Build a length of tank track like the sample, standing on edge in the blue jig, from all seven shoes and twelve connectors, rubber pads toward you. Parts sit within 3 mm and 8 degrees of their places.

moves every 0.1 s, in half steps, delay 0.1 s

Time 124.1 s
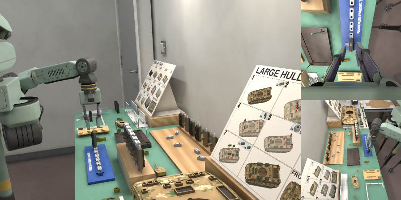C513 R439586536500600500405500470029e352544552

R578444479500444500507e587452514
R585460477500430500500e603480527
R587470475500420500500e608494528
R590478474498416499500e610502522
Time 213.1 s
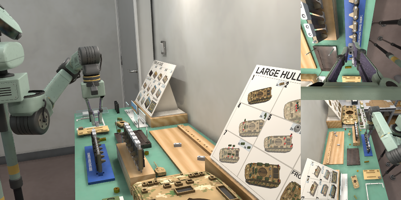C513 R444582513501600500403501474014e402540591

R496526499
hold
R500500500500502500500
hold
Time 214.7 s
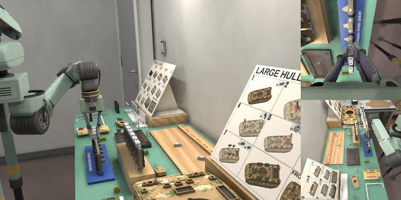C513 R443593513500600500403500475014e402544593

hold
hold
R500490500
R500474500
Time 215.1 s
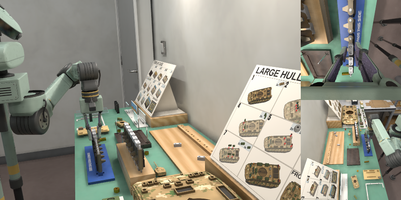C513 R443592513500600500403500475022e402544593

R510452503500496500500
R528434505500492500500
R551430509500482500500
R573440515500466500500
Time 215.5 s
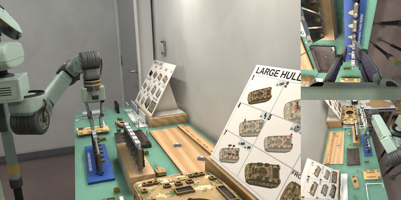C513 R449579514500600500405500468022e403538590

R590456519500454500506e529466475
R598470522500448500500e545482477
R600486522500448500500e547490477
R604494523502446499500e557504478
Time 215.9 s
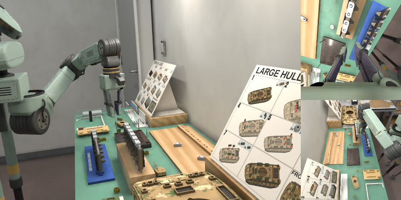C513 R469572519499600499423499436022e412533585

R604504521502446499500e557506478
R602516521501446498500
R602526523501446496500e551512478
R598536520501448496500e558532482
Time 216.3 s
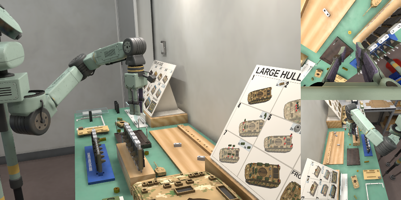C513 R492575524499600500455499411028e424534580

R594546519501448498500e555528481
R592554518501446498500
R584560518501452498500
R582566517501458496500
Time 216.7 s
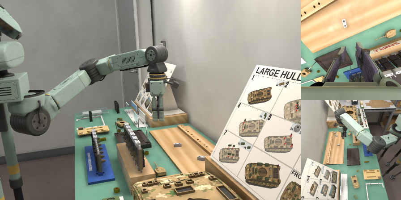C513 R509584528499600499488499401028e433538576

R573570515503470497500
R557576511501486498500
R537572508501496498500
R519560505
